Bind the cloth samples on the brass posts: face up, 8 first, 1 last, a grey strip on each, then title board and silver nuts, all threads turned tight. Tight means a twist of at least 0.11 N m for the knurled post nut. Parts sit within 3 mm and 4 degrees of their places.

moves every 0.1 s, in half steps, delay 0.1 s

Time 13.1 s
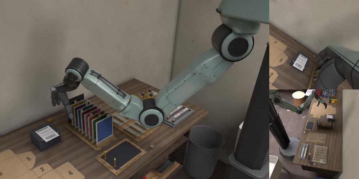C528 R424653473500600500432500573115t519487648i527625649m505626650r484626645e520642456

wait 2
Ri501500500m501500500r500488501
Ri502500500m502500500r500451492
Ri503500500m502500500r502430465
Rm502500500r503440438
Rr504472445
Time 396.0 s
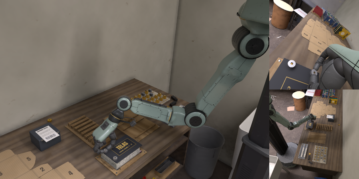C528 R469714474501600499418500442005t522539628i524571631m508554576r487551567e575666490

R502500500502562500500
R502500500502560500500
R502500500502560500500
R502500500500560500500
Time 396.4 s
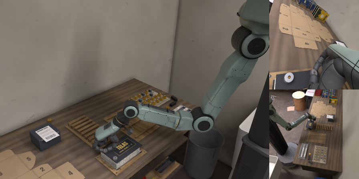C528 R469714474500600500401500486005t522539628i524571631m508554576r487551567e583669486

R502500500500560500500
R502500498502560500500
R502500498502560500500
R502500498502564500500
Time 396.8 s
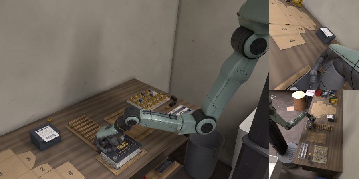C528 R470714475500600499405500531005t522539628i524571631m508554576r487551567e584669482

R502500498500568498500
R502500498500570498500
R500500498500572498500
R500500496500576498500
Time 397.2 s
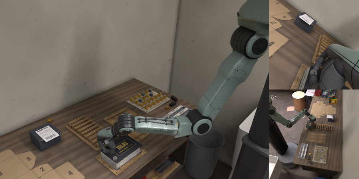C528 R471714474499600499438500578005t522539628i524571631m508554576r487551567e577666476

R500500496500578498500
R500500496500578498500
R500500496500576498500
R500500496500572498500
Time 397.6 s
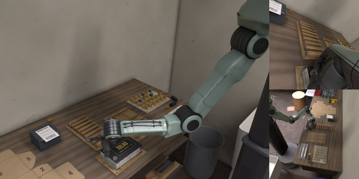C528 R471714474499600499492500600005t522538628i524571631m508554576r487551567e563658470

R498500496500566496500
R500498498500542496500
hold
hold
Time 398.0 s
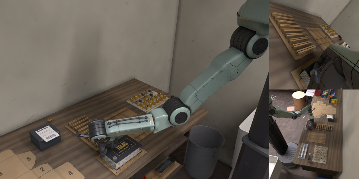C528 R471714473500600501530499595005t522538628i524571631m508554576r487551567e548646466

R500498500498500500500
hold
Rt501505498i501494497
R500500500500498500500t500501500i500499500
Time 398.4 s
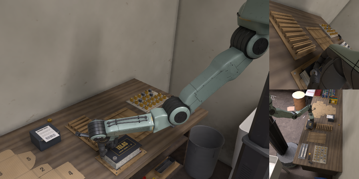C528 R471714473500600500530500595005t522538628i524571631m508554576r487551567e548645466

R500498500500496500500t500499500i500501500
R500498500500494500500
R500496500500494500500t500499499i500501499
R500494500500496500500t500499500
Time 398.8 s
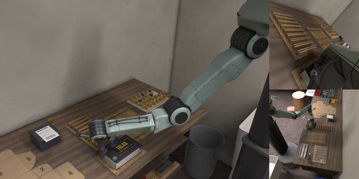C528 R471714473500600500527500596007t522537628i524572631m508554576r487551567e548646466

R502496502500484500500t500495500i499504500
R502498502500458500500t500494501i499508500m500499506r500498505
R502500502500436500500t500497500i499507500m500498509r500499506
R500500502500426500500m500498509r500500508
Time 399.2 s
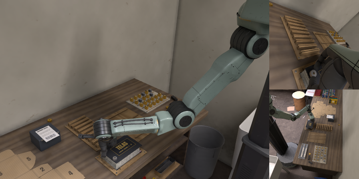C528 R471713474500600500512500599013t522533628i523576631m508553578r487550568e554651467

R500502502500422502500m500500507r500499507
R500502504500420502500r500499506
R498500504500422502500m500501503
R498500502500424502500
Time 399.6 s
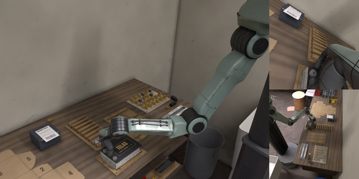C528 R470713474501600500448500586015t522532628i523580631m508552588r487549579e570663473

R498500500500426502500
R498500502500432502500
R498500502500436500500
R498502500498436500500
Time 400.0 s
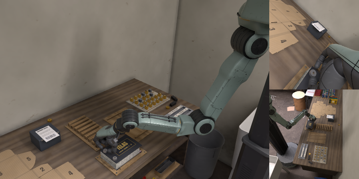C528 R470713474500600501411500547015t522532628i523581631m508553589r487549579e581668479

R498502500498438502500
R496500500498440502500
R498500500498440500500
R498502500498438500500
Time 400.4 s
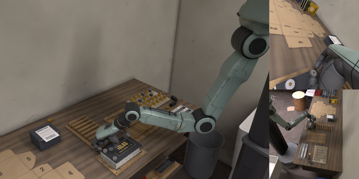C528 R469713474500600501400500501015t522532628i523581631m508553589r487549579e585670484

R498502500498438500500
R496500500498438500500
R498500500498438500500
R498500500500434500500
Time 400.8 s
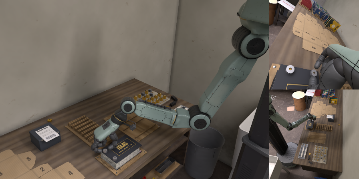C528 R469713474500600500411500455015t522532628i523581631m508553589r487549579e580668488

R498500498500430498500
R498498498498426498500
R498500498498424498500
R500500498500422498500
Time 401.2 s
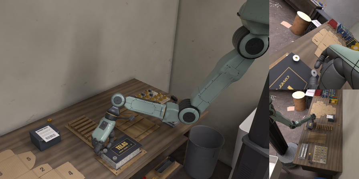C528 R469713474499600500441500420015t522532628i523581631m508553589r487549579e568662492

R500498498500422498500
R500498498500426498500
R502498498500434498500
R502498498500438498500
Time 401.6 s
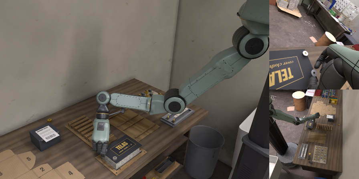C528 R469713473500600500501500400015t522532628i523581631m508553589r487549579e550650494

R500502498500446500500
R500504498500458500500
R502504500500476498500
hold
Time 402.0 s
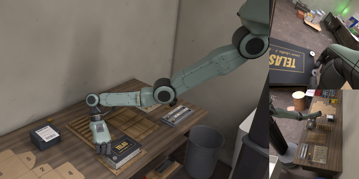C528 R469714473500600500537500407015t522532628i523581631m508553589r487549579e537636493

hold
hold
Rt500502501i500497500
Rt501504501i501495500
